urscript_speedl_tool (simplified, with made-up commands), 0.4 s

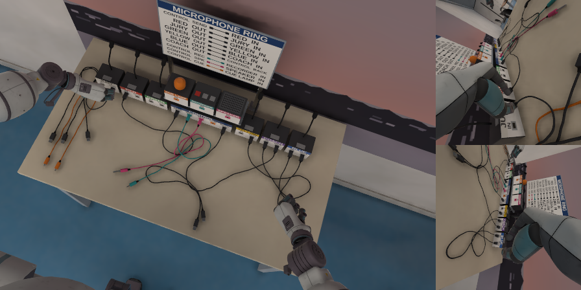R 358 1262 233, 53 71 47, -66 0 76, 11, tips 22 36 153, 23 80 155, 9 54 93. L -360 1400 712, 23 88 42, -94 10 31, 11, tips 21 -36 153, 23 -80 155, 9 -55 93. Base. Camera 1477, 7 94 34, 100 -7 0

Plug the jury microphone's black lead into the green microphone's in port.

right: speedl(in_tool([0.000, 0.000, 0.000, 0.00, 0.00, 0.00]), a=5)
right: rq_move(231)
right: set_thumb([0.000, 0.000, 0.000])
right: set_index([0.000, 0.000, 0.000])
right: set_middle([0.000, 0.000, 0.000])
left: speedl(in_tool([0.042, 0.004, -0.032, 0.31, 0.08, 0.60]), a=5)
left: rq_move(231)
left: set_thumb([0.000, 0.000, 0.000])
left: set_index([0.000, 0.000, 0.000])
left: set_middle([0.000, 0.000, 0.000])
set_base([0.000, 0.000, 0.000])
